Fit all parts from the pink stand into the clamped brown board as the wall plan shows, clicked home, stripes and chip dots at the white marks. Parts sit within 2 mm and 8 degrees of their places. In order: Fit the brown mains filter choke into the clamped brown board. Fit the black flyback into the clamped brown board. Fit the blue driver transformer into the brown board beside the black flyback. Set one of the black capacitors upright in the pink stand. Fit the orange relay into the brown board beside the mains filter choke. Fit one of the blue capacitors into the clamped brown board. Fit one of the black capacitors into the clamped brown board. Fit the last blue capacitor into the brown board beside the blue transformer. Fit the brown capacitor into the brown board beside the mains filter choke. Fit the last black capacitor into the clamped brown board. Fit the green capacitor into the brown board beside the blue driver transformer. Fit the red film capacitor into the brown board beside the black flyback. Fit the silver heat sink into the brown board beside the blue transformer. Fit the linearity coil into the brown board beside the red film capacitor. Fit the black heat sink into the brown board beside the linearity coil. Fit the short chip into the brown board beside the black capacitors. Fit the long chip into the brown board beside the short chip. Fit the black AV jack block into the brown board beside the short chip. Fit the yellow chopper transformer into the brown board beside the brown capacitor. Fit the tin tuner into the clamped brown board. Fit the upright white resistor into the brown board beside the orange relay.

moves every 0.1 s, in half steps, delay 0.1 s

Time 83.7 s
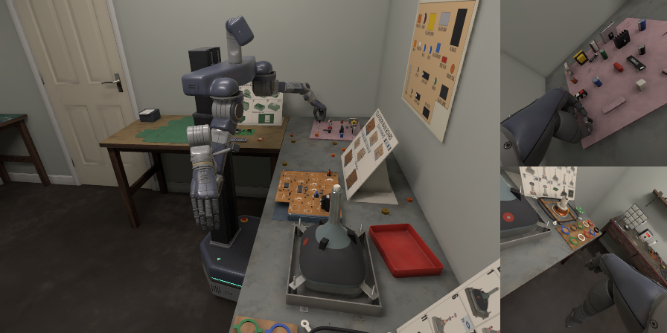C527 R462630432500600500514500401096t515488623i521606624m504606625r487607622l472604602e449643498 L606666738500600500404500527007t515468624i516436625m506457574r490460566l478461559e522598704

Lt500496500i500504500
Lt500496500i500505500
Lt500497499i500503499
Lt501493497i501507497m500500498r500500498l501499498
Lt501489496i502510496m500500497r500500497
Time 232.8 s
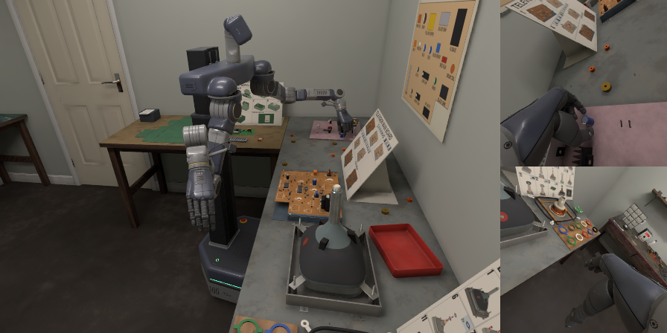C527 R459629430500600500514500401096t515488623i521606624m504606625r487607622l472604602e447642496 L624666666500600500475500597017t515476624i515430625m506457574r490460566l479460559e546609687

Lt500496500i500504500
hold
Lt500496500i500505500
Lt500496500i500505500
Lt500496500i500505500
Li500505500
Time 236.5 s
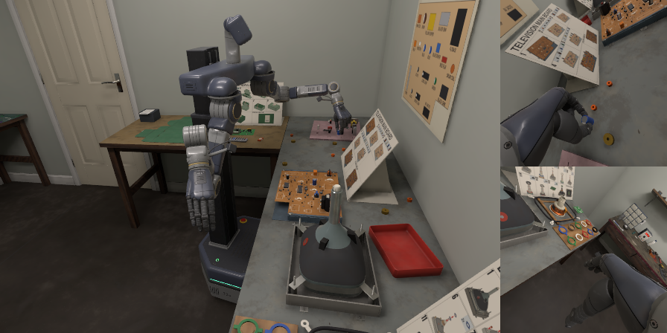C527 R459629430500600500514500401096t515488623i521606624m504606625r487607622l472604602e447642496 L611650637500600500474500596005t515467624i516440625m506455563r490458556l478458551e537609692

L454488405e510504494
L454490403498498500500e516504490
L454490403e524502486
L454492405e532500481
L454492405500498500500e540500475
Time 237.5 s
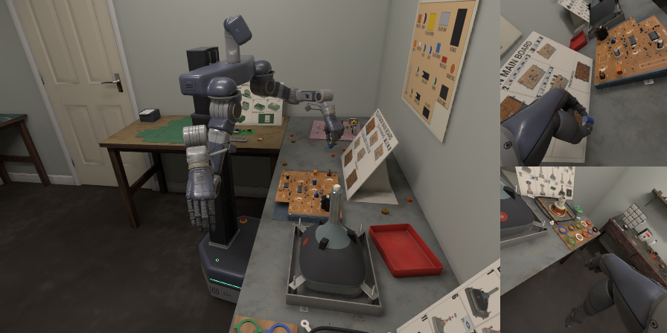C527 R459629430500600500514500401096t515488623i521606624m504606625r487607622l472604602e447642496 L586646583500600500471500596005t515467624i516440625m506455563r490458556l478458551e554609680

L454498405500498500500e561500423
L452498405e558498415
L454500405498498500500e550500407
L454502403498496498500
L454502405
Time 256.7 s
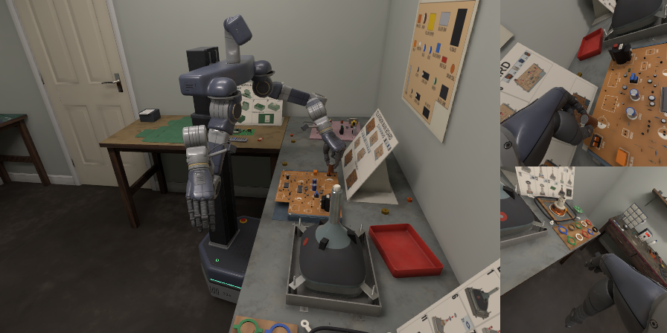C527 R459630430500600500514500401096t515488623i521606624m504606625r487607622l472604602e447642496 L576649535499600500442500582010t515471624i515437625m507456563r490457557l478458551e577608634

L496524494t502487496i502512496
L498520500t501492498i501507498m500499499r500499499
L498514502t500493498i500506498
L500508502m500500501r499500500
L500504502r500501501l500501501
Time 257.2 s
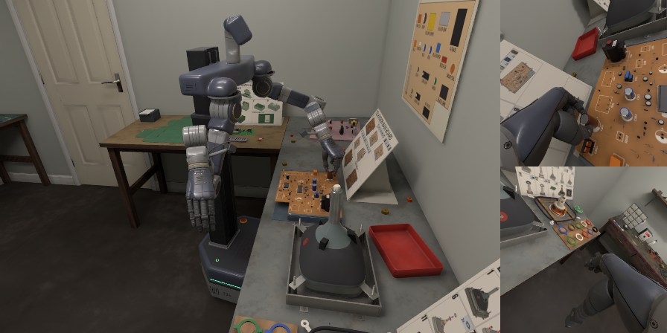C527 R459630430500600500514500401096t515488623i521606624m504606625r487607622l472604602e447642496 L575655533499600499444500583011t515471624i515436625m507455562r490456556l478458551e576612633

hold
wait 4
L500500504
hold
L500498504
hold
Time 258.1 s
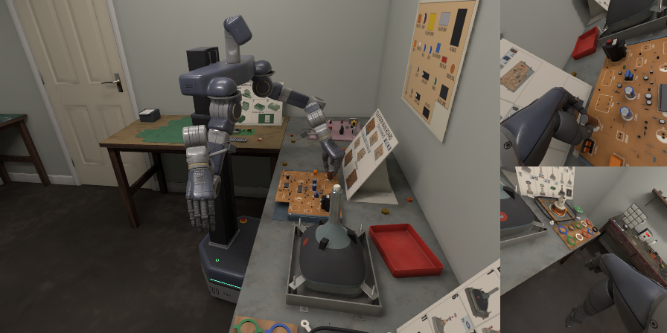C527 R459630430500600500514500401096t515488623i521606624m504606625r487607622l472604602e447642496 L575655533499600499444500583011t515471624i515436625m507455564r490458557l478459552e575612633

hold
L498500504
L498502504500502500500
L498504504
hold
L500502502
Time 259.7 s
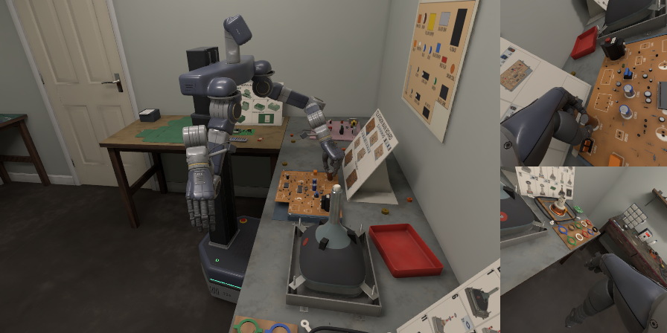C527 R459630430500600500514500401096t515488623i521606624m504606625r487607622l472604602e447642496 L575657534499600499444500583010t515471624i515436625m507455563r490457556l479458551e575613634

Lt503477493i504522492
L500504504t503477492
L498508502t502477492i503523491
L498512502i503523491
hold
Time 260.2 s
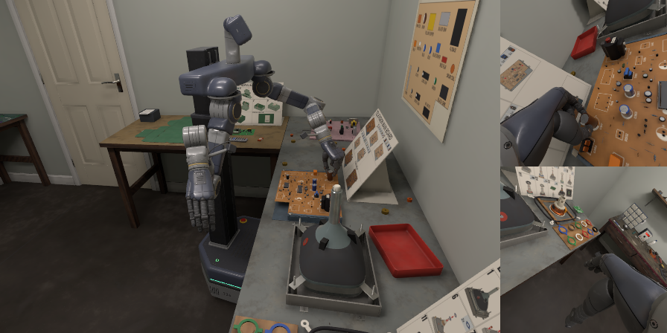C527 R459629430500600500514500401096t515488623i521606624m504606625r487607622l472604602e447642496 L575657534499600499444500583009t515470624i515437625m507455563r490457556l479458551e575613634

hold
hold
L500510504t504470488i506529487
L500514504t504469487i506531486
L498516504
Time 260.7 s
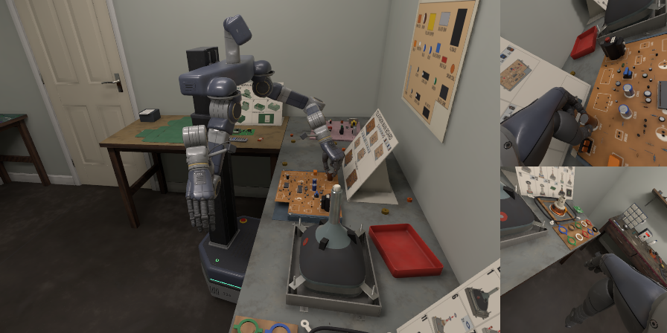C527 R459630430500600500514500401096t515488623i521606624m504606625r487607622l472604602e447642496 L575657534499600499444500583009t515470624i515437625m507455563r490457556l479458551e575613634

L498516502i506531485
L498512502
hold
hold
hold
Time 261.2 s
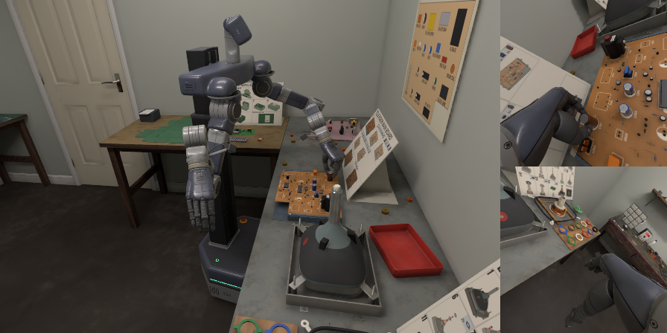C527 R459629430500600500514500401096t515488623i521606624m504606625r487607622l472604602e447642496 L575658534499600499444501583009t515470624i516437625m507455563r490457556l479458551e574614634

L498506502e502494498
L498500502
L496498502
L496496502
hold
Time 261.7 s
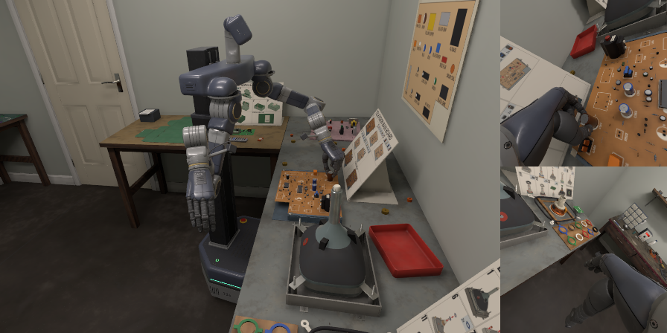C527 R460630430500600500514500401096t515488623i521606624m504606625r487607622l472604602e447642496 L575658534499600500444500583009t515470624i516437625m507455563r490457556l479458551e575613634

L498496502t503471489i505528488
Lt503470488i505529487
L498496502t504468487i506531486
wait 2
Lt502483495i503517494
Lt500501500i501500500
Lt500502500i500499500
Lt500502500i500498500
Lt500503500i500497500
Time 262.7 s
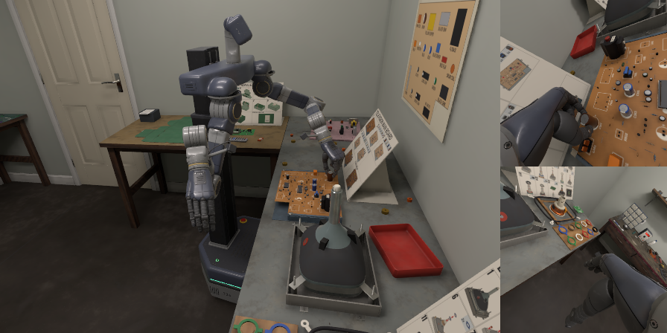C527 R459629430500600500514500401096t515488623i521606624m504606625r487607622l472604602e447642496 L575658534499600499444500583012t515472624i516435625m507455563r490457556l479458551e575613634

Lt500507500i500494500m500501503r500501502l500501501
Lt500505500i500494500m500501506r500502505l501503503
Li500497500m499500506r500501504l500502505
Lm499500506l500501503
Lm500500505r500502504l500500502
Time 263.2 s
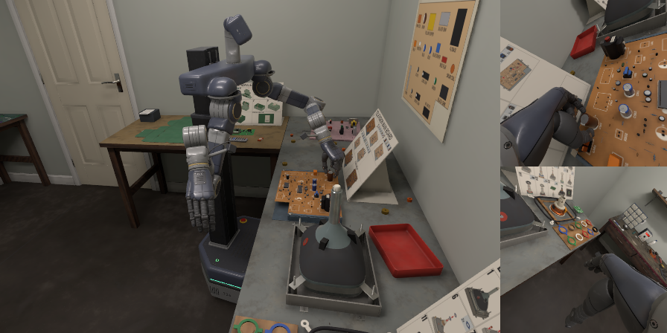C527 R459630430500600500514500401096t515488623i521606624m504606625r487607622l472604602e447642496 L575658534499600499444500583021t515478624i515428625m506456569r490458561l479461555e575613634

Lm500501504l500500502
Lm500500502r500502503
L498494502m500500501r500500502l500500502
L498488502
L498480502m500500501l500500502
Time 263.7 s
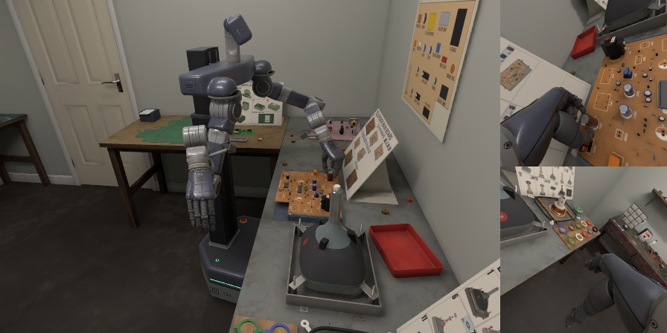C527 R459630430500600500514500401096t515488623i521606624m504606625r487607622l472604602e447642496 L575657534499600499444500583021t515478624i515428625m506457573r490460565l478461558e575612634

L500472502
L500476502r500500501l501500501
L498488502
hold
hold
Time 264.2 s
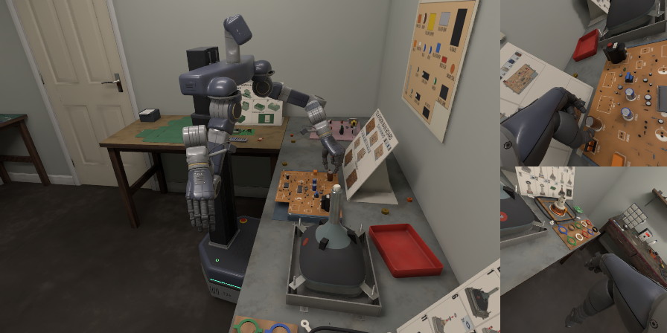C527 R459630430500600500514500401096t515488623i521606624m504606625r487607622l472604602e447642496 L575652534499600499444500583021t515478624i515428625m506457574r490460566l479461559e576610633

L500498502
L502494512t500499500i500501500
L506488528t501491498i501509498m500500499r500499499l500500499
L511488548t500497500i499503500m500499500r499500500l500501500e497496546
L515490568500498500500t500493499i500506499r500500499l500501500e493494566
L518494586500496500500t501483495i502516495m500500497r500500497l500500498e483498584
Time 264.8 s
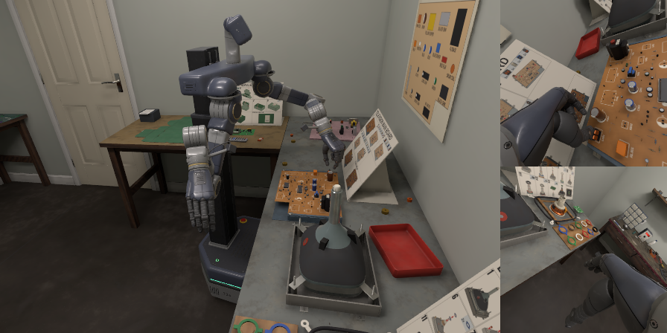C527 R459630430500600500514500401096t515488623i521606624m504606625r487607622l472604602e447642496 L577650541499600499444500583014t515473624i515433625m506457574r490460566l479461559e576610639

L520496598t500498500i500503500m499500500r500499500l500499500e470500597
L522498604500496500500t501491498i501509498m500500499r500499499l500499499e458500601
L522500606t499510503i498489503m500500502r500500502l500500502e448498601
L522502606502496500500e442494597
L524504606502496500500e436488589
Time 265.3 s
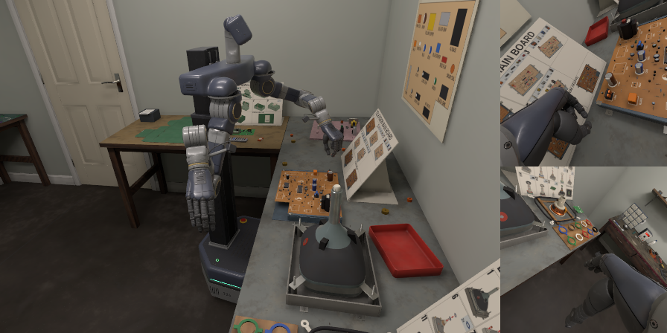C527 R459630430500600500514500401096t515488623i521606624m504606625r487607622l472604602e447642496 L583650569500600499441501581005t515467623i516439624m506456573r490460565l479461559e566610666

L524504604t500504501
L522504604500496500500
L524504604
L524506604502496500500e423480559
L524506604502496502500e427478549
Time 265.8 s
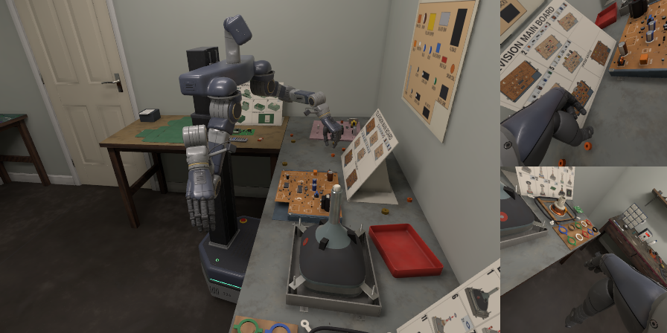C527 R459629430500600500514500401096t515488623i521606624m504606625r487607622l472604602e447642496 L590651598500600499438501579014t515474625i515433625m506456574r490460566l479461560e545607689

L524506604500496502500e427484539
L524506604500496500500e431488531
L522508604e438492523
L522508604500496500500e446496515
L524508604e456498509
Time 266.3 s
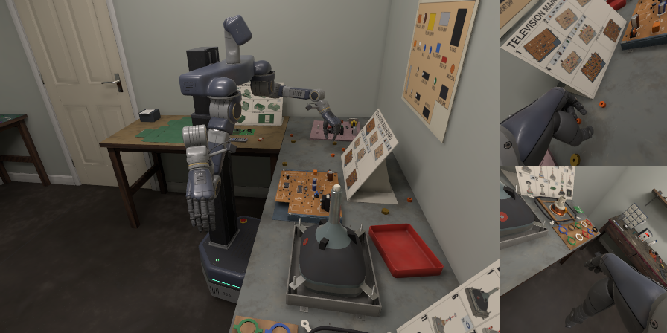C527 R459629430500600500514500401096t515488623i521606624m504606625r487607622l472604602e447643496 L597653626500600499436500577014t515474625i515433625m506456574r490460566l479461560e525603699

L524508604502496500500e464502505
L522510604e470504503
L522512602500496498500e478504502
L522512602
L522512604502496500500
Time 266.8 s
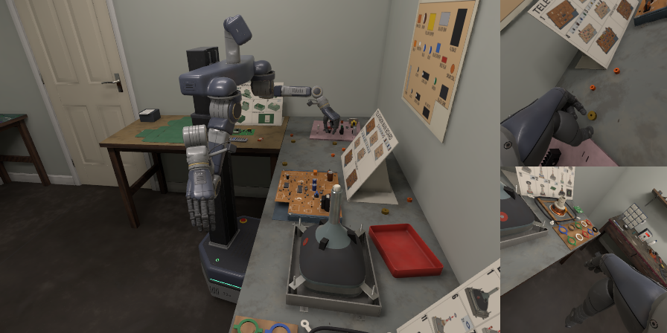C527 R459629430500600500514500401096t515488623i521606624m504606625r487607622l472604602e447642496 L604656655500600499433501574014t515474625i515433625m506456574r490460566l479461560e515604700

L522514604502496500500e506502498
L522516594e512500498
L519516582500498500500e518504496
L515516566500496500500e516504496
L509514548e514502498
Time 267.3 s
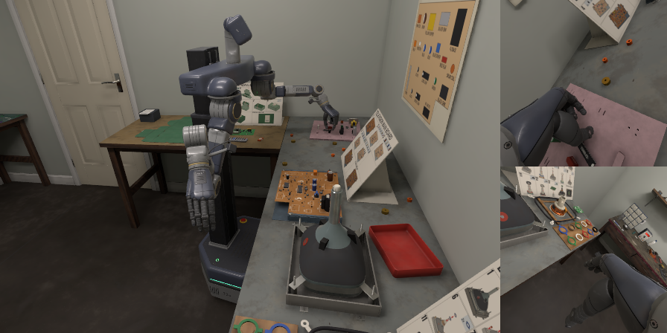C527 R459629430500600500514500401096t515488623i521606624m504606625r487607622l472604602e447642496 L610661681500600499431500572014t515474625i515433625m506456574r490460566l479461560e517605699

L505516530
L502520514
L500520504
L498514500
L498508500
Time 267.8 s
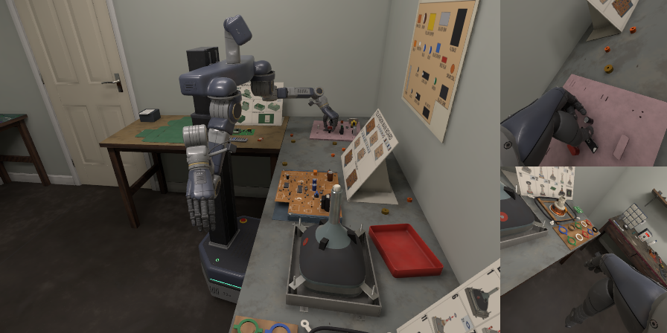C527 R459629430500600500514500401096t515488623i521606624m504606625r487607622l472604602e447642495 L611666687500600499430500572014t515474625i515433625m506456574r490460566l479461560e520607698

hold
hold
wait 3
L498498498
hold
hold
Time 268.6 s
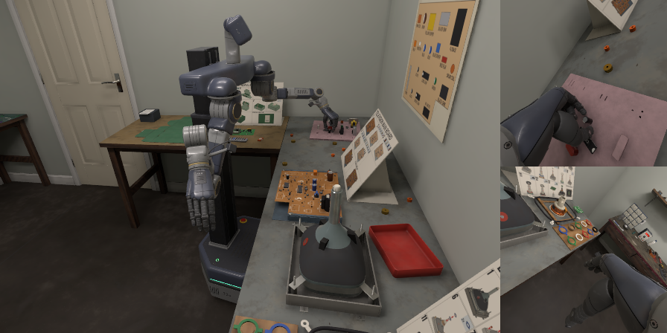C527 R459629430500600500514500401096t515488623i521606624m504606625r487607622l472604602e447642496 L611666687500600500430500572014t515474625i515433625m506456574r490460566l479461560e520608698

hold
Lt500493500i500504500
hold
Lt500494500i500505500
Lt500495500i501505500
Lt500495500i501505500
Lt500495500i501505500
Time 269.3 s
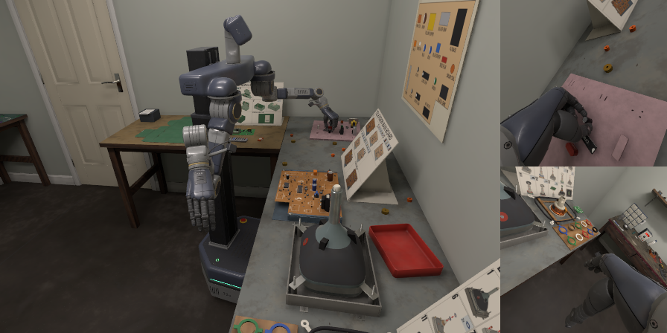C527 R459629430500600500514500401096t515488623i521606624m504606625r487607622l472604602e447642496 L611666687500600500430500571004t515466625i515438625m506457574r490460566l479461560e520608698

Lt500498499i500502499
Lt501493497i501507497m500500499r500500498l500500498
Lt501488496i501511496m500500497r500500497l501500497
Lt501487495i502512496
Lm500500497r500500497l501499497
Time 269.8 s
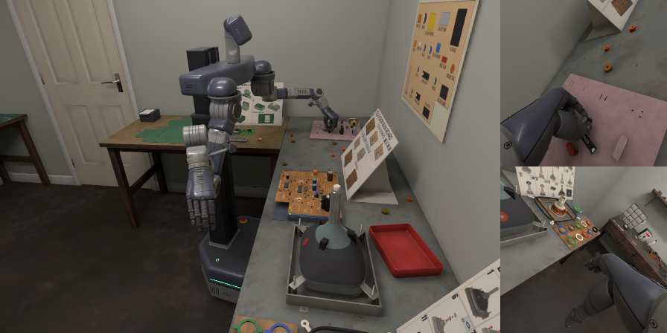C527 R459629430500600500514500401096t515488623i521606624m504606625r487607622l472604602e447642496 L611666687500600500430500571001t515464624i516440625m506456573r490460564l479461558e520608698

Lt501488496m500500497r500500497
Lm500500497r500500497l500500498
Lm500500497r500500497l500500498
hold
Lm500500497r500499497l500499498
hold
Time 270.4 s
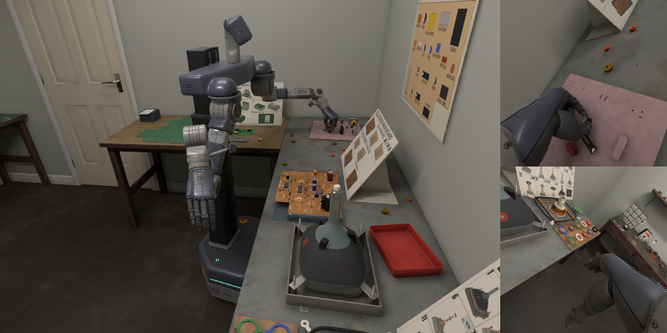C527 R459629430500600500514500401096t515488623i521606624m504606625r487607622l472604602e447642496 L611666687500600500430500571000t515464624i516440625m506456567r491460559l479460554e520608698

Lm500500497l500499498
L498496500r499499499
L498492500
L498484500m500499498r499499499l500499499
L498476500
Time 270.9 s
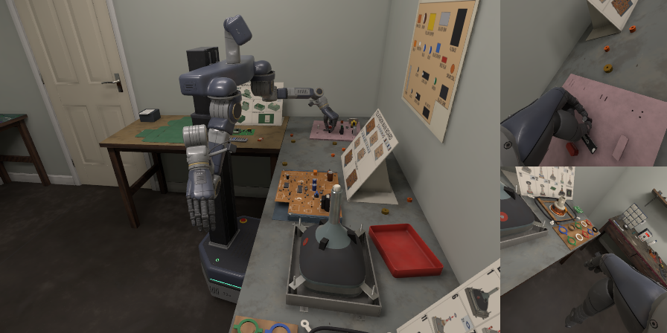C527 R459629430500600500514500401096t515488623i521606624m504606625r487607622l472604602e447642496 L611666687500600500430500572000t515464624i516440625m507456564r490458557l478459551e519608698

L498468500
L498462500e498478508
L498470500
L498486500
L500496500500500500500
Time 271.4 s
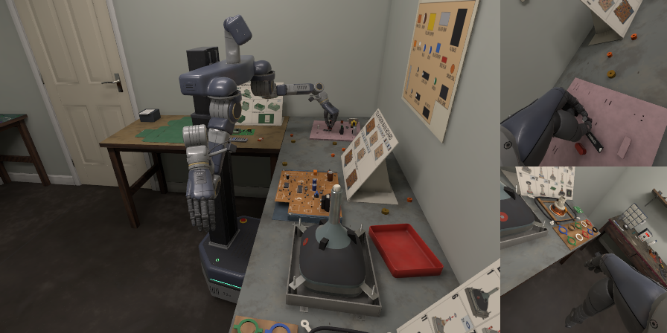C527 R459629430500600500514500401096t515488623i521606624m504606625r487607622l472604602e447642496 L611658687500600500430500571001t515464624i516440625m507455562r490458556l478458551e519604700

hold
hold
hold
L498488480
L501478454
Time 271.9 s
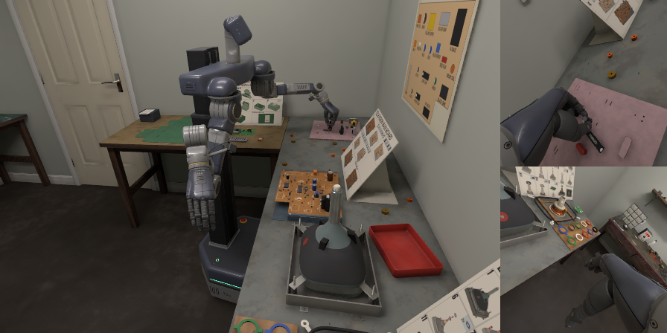C527 R459629430500600500514500401096t515488623i521606624m504606625r487607622l472604602e447642496 L611658686500600500430500571001t515464624i516440625m507455562r490458556l478458551e519603700

L501476428500498500500e498488504
L502480408e502492502
L498484396500498498500e506490502
L494488392
L490490392498498500500
